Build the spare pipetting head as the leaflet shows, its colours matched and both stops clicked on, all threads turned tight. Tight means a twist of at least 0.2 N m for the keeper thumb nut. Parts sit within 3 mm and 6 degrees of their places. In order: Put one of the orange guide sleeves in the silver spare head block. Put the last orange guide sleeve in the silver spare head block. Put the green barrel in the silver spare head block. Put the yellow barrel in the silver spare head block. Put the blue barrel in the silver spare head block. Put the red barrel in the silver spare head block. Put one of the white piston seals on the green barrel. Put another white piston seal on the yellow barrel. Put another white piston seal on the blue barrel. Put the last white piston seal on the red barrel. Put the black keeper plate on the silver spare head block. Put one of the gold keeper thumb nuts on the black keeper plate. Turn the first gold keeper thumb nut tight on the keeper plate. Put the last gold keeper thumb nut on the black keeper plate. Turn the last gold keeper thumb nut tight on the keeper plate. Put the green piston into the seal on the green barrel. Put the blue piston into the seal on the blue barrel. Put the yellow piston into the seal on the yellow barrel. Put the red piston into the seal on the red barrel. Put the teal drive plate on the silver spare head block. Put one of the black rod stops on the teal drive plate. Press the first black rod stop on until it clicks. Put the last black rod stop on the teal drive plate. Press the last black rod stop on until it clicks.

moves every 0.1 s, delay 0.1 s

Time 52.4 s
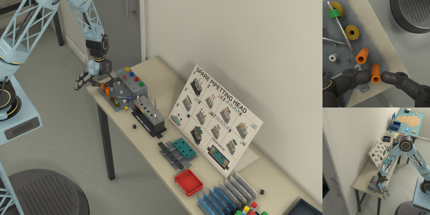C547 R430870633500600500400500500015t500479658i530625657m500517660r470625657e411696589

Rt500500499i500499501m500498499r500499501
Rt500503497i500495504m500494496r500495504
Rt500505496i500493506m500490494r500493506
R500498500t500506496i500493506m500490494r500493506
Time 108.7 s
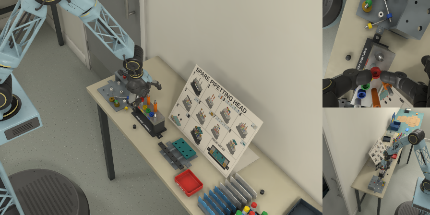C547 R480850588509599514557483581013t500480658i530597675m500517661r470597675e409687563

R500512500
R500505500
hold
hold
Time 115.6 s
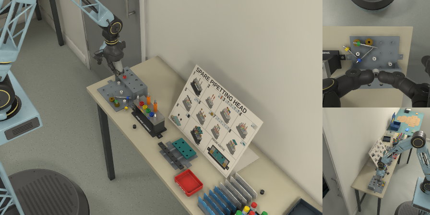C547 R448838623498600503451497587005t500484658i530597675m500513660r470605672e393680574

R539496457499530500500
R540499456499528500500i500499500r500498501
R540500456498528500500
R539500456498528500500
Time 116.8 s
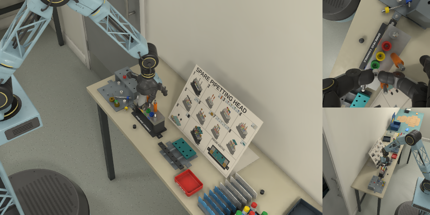C547 R488848577499600501550500586005t500484658i530595676m500513660r470600675e412690567

R499509500
hold
hold
R500499500
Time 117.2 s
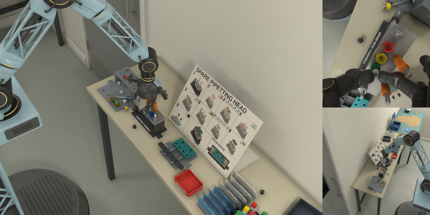C547 R488851577500600500550500587005t500484658i530595676m500513660r470598675e416693568

hold
hold
R498500500504500504500
R497500500508500507500
R498501499509500510500
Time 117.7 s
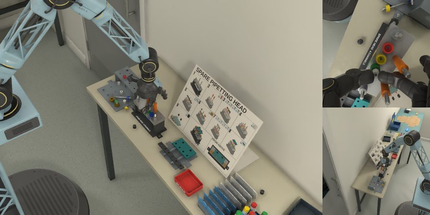C547 R487851578497600503550499587005t500484658i530595676m500513660r470598675e416693566

R500502499507500510500
R501503501504500507500
R501503500
R501501499
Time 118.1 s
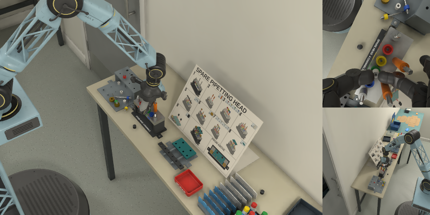C547 R487852578486598511550497587005t500484658i530595676m500513660r470598675e422696559

R502501499
R501501499498500496500
R499501500496500492500
R496500503494500489500
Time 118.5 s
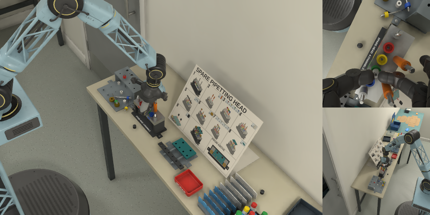C547 R488853577489599510550497587005t500484658i530595676m500513660r470598675e422696559

R497500503494500489500
R498501502496500493500
R499500500
hold
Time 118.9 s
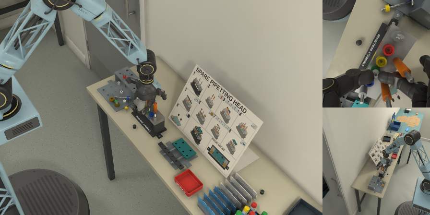C547 R487853578501600503550497587005t500484658i530595676m500513660r470598675e416693565

hold
hold
Rt500503498m500496498
Rt500499500m500499500
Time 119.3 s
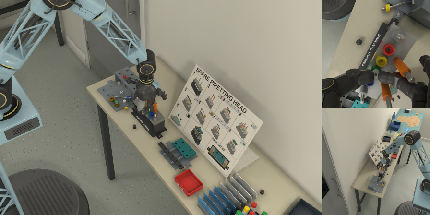C547 R487853578501600503550497587005t500484658i530595676m500513660r470598675e416692565

Rm500501500
hold
Rt500498500i500502499m500502500r500502499
Rt500496500i500515492m500504500r500514492
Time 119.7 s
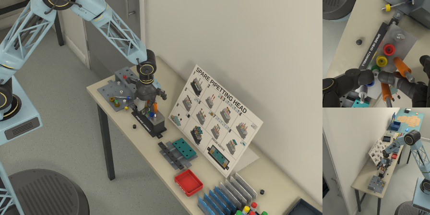C547 R487853578501600503550497587007t500484658i530595676m500513660r470598675e416692565

Rt500497500i500517491r500516490
Ri500517490r500515490
Ri500516489r500511492
Ri500513490r500511491
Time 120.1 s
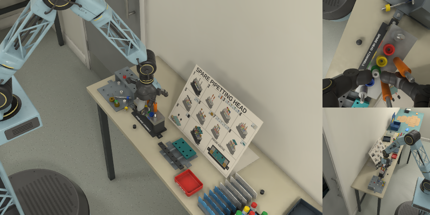C547 R487853578501600503550497587013t500481658i530612667m500517660r470614666e416692565

R500496500i500510492r500509493
R500487500e491494503
R499475501r500504496
R498462502r500502498
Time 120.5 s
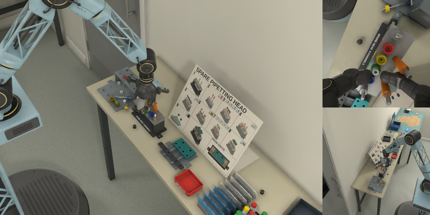C547 R487850577501600503550497587013t500480658i530624658m500517660r470623658e415692566

R494463507500493500500i500501499
R487476514500480500500
R480492522500470500500
R477499526500467500500
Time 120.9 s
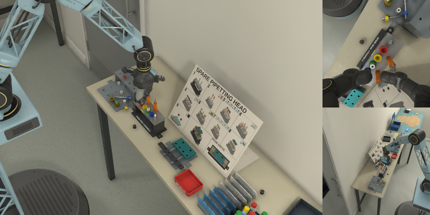C547 R483838582501600504534496594013t500480658i530625657m500517660r470625657e406685564

R476500526500467500500
R476500526500467500500
R476500526500467500500
R476500527500467500500
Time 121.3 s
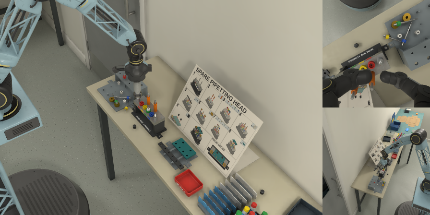C547 R474838592499600503488497599013t500480658i530625657m500517660r470625657e402683563

R476500527500467500500
R476500527500467500500
R476501526500467500500
R477502525501467501500
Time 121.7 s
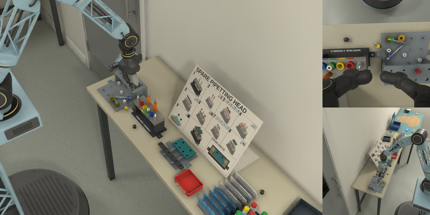C547 R465838603499600502445497583013t500480658i530625657m500517660r470625657e400682564

R480510522501472501500
R485523517500480500500
R489538511500488500500
R495549505
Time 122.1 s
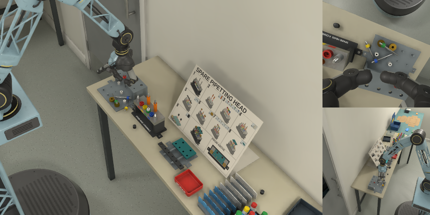C547 R458844611498600502419497559013t500480658i530625657m500517660r470625657e402683565

R499553500
R501552500
R500543501e525524519
R500531500e516518515
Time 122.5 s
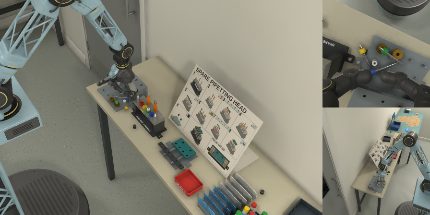C547 R457864612497600502418496557014t500480658i530625657m500517660r470625657e415693572

R500517500e509510509
R500507499e504504503
hold
hold
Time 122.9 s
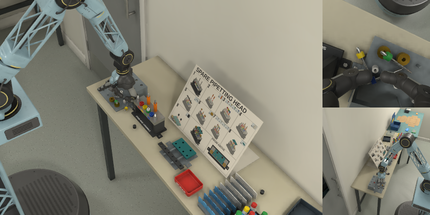C547 R457871612497600502418497557014t500480658i530625657m500517660r470625657e420698576

hold
R500505501
R501510501
R501512501
R501510500
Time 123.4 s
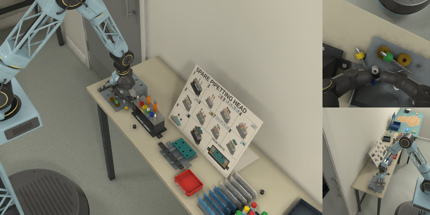C547 R457873612497600502418497557014t500480658i530625657m500517660r470625657e421700577

hold
R500502500
hold
hold
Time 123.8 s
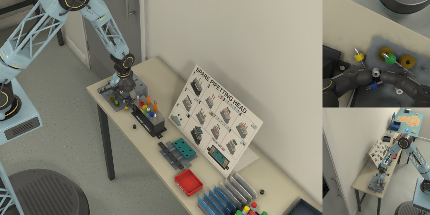C547 R457875612497600502418497557014t500480658i530625657m500517660r470625657e423702578

Rt500504500m500496500
Rt500505500m500495500
Rt500505500m500495500
Rt500504500m500494500
Rt500500499i500499501m500497498
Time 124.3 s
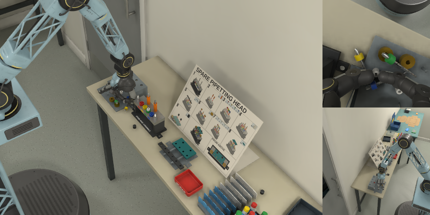C547 R457875612497600502418497557006t500484658i530625657m500514661r470625657e423702578

Rt500501498i500496504m500495497r500496504
R500499500i500493506r500493506
R500495500t500504498i500493506m500494497r500493506
R500486500i500493506r500492506
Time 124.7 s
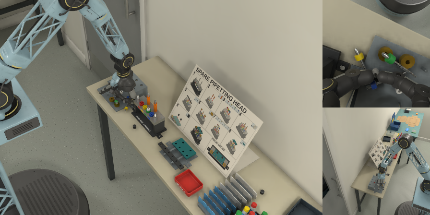C547 R457875612497600502418497557006t500483658i530620661m500512660r470620661e423701578

R500475500t500505498i500492506m500493497r500492506
R500462500i500492506m500492496r500492506
R500451500t500505497r500492505
R502444497i500494504r500492505
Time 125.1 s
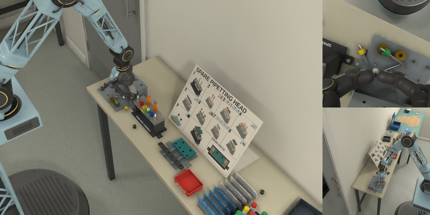C547 R457864612497600502418497557005t500484658i530612668m500512660r470611668e417696574

R504442495i500495503r500493504
R509450490500497501500r500492504
R514462486500492500500i500496502r500493504
R517476483500487500500i500496502r500494503e492493484
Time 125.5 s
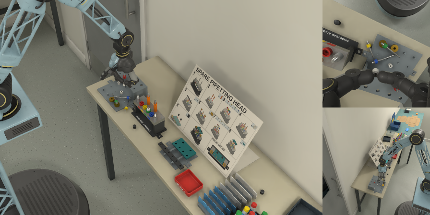C547 R459842609498600502417497555005t500484658i530606671m500512660r470602673e404684565

R517485482500483500500i500495502r500494503
R517491482499481500500t500506497i500495502r500496502
R519495480499480499500i500495502r500497501
R520497478500480499500i500494503
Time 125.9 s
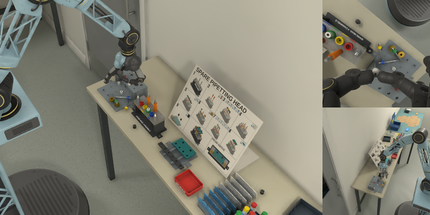C547 R466836602498600501406497534005t500484658i530600674m500512660r470596676e403682558

R521499477500480499500
R522500476500480499500
R521502477500480499500
R520504479500480499500
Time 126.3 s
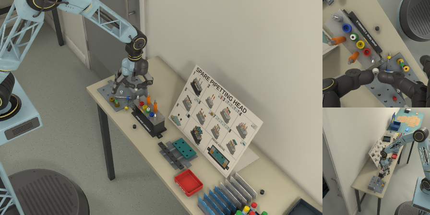C547 R474836593498600501400498506005t500484658i530595676m500512660r470595676e406684551

R517508481500480498500
R516516484500483498500
R514527485500489499500
R511533488499495500500
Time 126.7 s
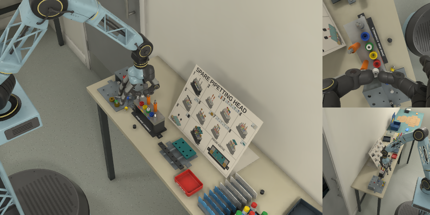C547 R481841585500600501402500480005t500484658i530595677m500512660r470595676e411687545

R507530494
R501519498
R500508500
hold
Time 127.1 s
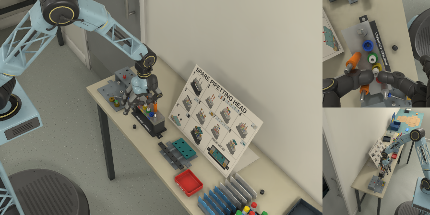C547 R484851583499600500402499478005t500484658i530595677m500512660r470595676e420693544

hold
hold
R498501500496500499500
R497501500491500498500
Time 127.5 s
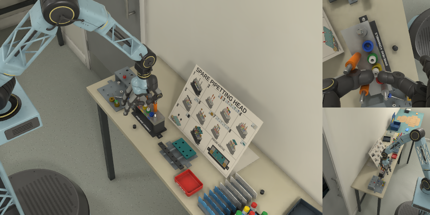C547 R484851583500600500402500478005t500484658i530595677m500512660r470595676e420694544

R498502502488500497500
R499502502488500497500
R500502501492500498500
R500501501496500499500
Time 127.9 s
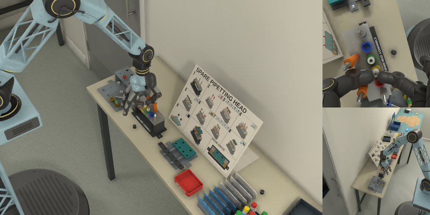C547 R483852583503599485402500478005t500484658i530595677m500512660r470595676e419693555

R499501501
R499501502500500500500
R500502501505500501500
R501501499509500502500
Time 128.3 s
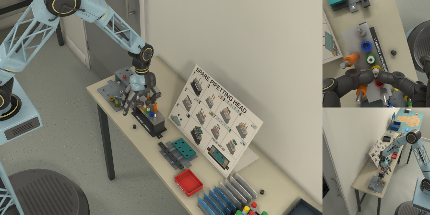C547 R483852583503599484402500478005t500484658i530595677m500512660r470595676e419693558

R501501496512500503500
R501501497512500503500
R500501498508500502500
hold
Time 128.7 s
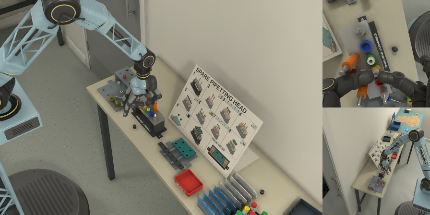C547 R483853583500600499402500478005t500484658i530595677m500512660r470595676e420694547

hold
hold
hold
hold
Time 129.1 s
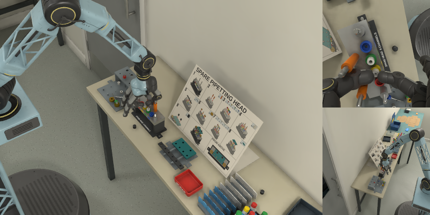C547 R483853583500600500402500478005t500484658i530595677m500512660r470595676e421694545

Rt500504497m500494497
Rt500501499m500498499
Rt500499500m500501500
hold
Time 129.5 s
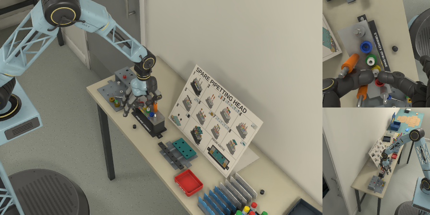C547 R483853583500600500402500478006t500484658i530595677m500512660r470595676e421694545

Rt500498500m500502500
Rt500497500i500510495m500504500r500510495
Rt500497500i500517491m500504500r500517491
Ri500519489r500517490
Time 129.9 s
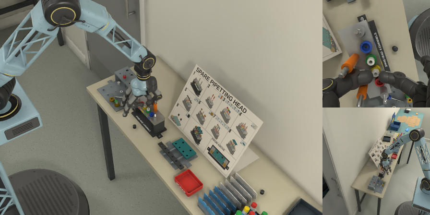C547 R483853583500600500402500478010t500482658i530599675m500515660r470599674e421694545

Ri500516489r500516489
Ri500513490r500514489
R500498500i500511491r500511492
R500490500r500507495
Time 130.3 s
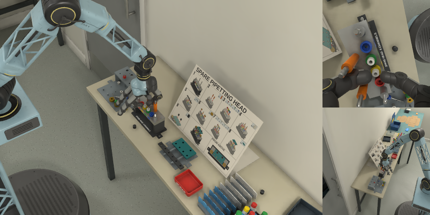C547 R483853583500600500402500478013t500480658i530619662m500517660r470619661e421694545

R500480500r500503497
R499465501
R498457502500502500500i500501499r500501499
R496464505500512501500r500505496
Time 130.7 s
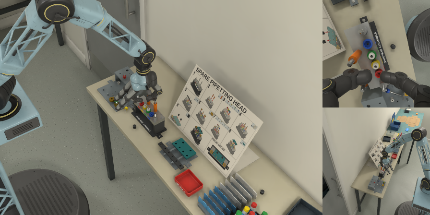C547 R483843583500600500402500478014t500480658i530624658m500517660r470621661e416691543

R494480508499523502500r500505496
R494494510499531503500e493496520
R493498512499534503500
R492499512499535503500
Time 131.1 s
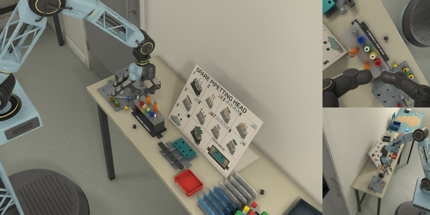C547 R481836586497600500401497511014t500480658i530625657m500517660r470624657e409686547

R492500512498534503500
R492501512498534503500
R492500512499534503500
R492499512499534503500
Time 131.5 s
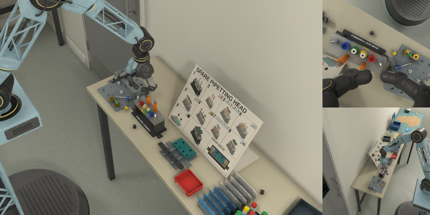C547 R477836591493600499417495556014t500480658i530625657m500517660r470624658e408685554

R492500511499534503500
R492500512499534503500
R491500512499535502500
R492500512499535502500
